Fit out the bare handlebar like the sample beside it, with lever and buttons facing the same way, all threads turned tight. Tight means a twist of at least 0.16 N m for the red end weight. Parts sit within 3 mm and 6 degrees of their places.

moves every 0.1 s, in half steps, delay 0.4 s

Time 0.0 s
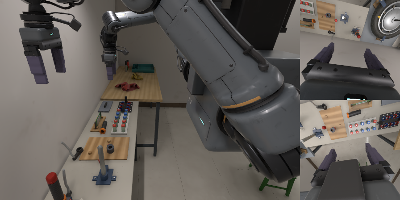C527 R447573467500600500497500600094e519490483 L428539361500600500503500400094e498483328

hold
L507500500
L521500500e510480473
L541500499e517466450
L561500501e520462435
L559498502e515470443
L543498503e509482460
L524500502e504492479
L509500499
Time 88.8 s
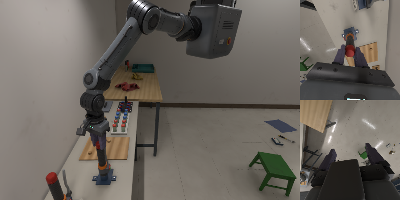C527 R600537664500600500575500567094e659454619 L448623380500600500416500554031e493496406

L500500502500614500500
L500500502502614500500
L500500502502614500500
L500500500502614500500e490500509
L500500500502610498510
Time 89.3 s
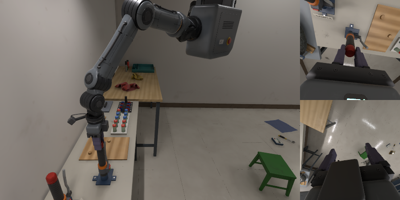C527 R600537664500600500575500567094e659454619 L448623380501600499510501600031e488493410

L500500500502588498507
L500500500502564500500
L502500500500536500500
hold
hold
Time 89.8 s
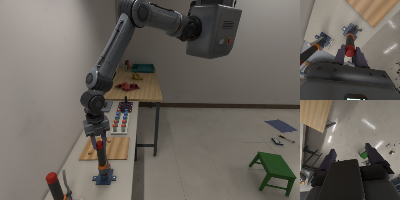C527 R600537664500600500575500567094e659454619 L448623380500600499588500548031e484492414

hold
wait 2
L500498500500480500500
L500498500500456502500
L498500498500432502500
L500500498500414500500
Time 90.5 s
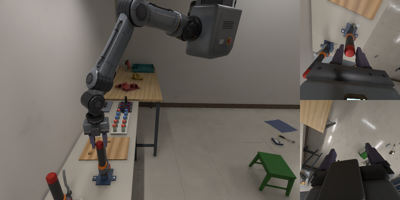C527 R600537664500600500575500567094e659454619 L448623380501600499598500519038e483492415

L500500500500408500500
L500500500500406500500e517504484
L500500500500406500500
L500500500500410500486
L500500500500426500500
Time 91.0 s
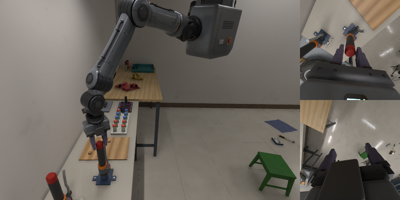C527 R600537664500600500575500567094e659454619 L448623380500600500577500563038e485492414

L500500500500448500500
L500500500500472500500
L500500500
hold
hold
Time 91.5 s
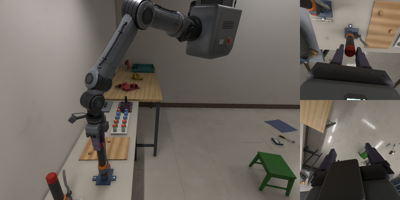C527 R600537664500600500575500567094e659454619 L448623380500600500504500600038e488493410

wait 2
L500500500500522500500
L500500500500548500500
L500500500500574500500
L500500500500594500500
L498500500500604500500
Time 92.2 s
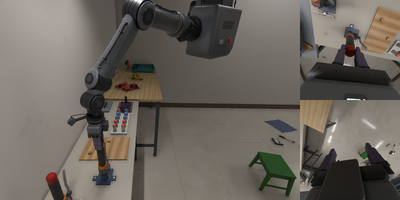C527 R600537664500600500575500567094e659454619 L448623380500600500492500600031e489493410

L500500500500606500500e492498508
L500500500500604500500
L500500500500604500500
L500500500500604500500
L500500502500602500500
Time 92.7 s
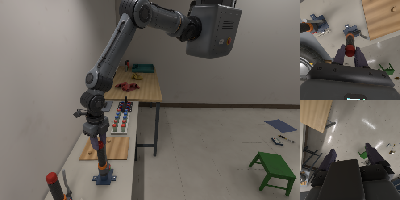C527 R600537664500600500575500567094e659454619 L448623380500600500560500580032e485492413

L500500500500584500500
L500500500500560498500
L500500500500534500504
hold
hold
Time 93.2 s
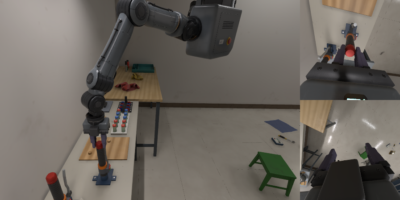C527 R600537664500600500575500567094e659454619 L448623380500600499600500495032e482492416

hold
hold
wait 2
L500500500500502500513
hold
hold
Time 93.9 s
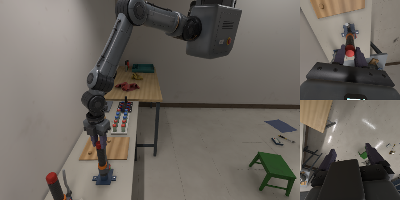C527 R600537664500600500575500567094e659454619 L448623380500600499595500468031e481492417

hold
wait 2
L500490500500500500503
L500478500500500500513
L500460498
L500446500500500498522e515454501
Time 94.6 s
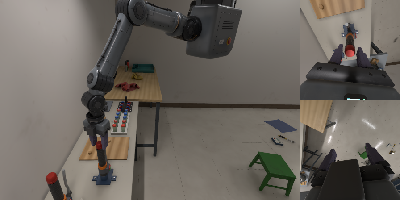C527 R600537664500600500575500567094e659454619 L448623380500600499594500467044e481492417

L498438500
L500442500502500500509
L500458500
L500474500
L500488502
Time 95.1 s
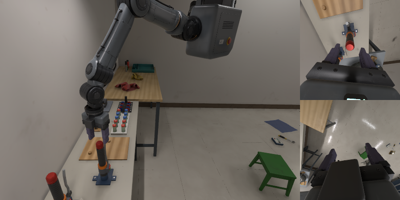C527 R600537664500600500575500567094e659454619 L448613380500600499594500467066e483485417

L500496500
hold
hold
hold
hold
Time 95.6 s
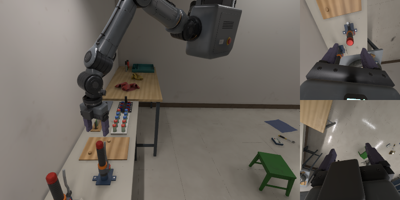C527 R600537664500600500575500567094e659454619 L448604380500600500594500467070e486476419

hold
hold
hold
hold
hold
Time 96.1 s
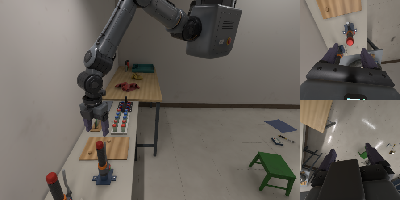C527 R600537664500600500575500567094e659454619 L448604380500600500594500467070e486476419

hold
hold
hold
hold
hold
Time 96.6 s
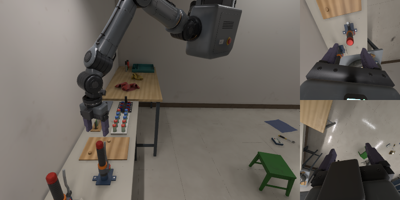C527 R600537664500600500575500567094e659454619 L448604380500600500594500467070e486477419

done
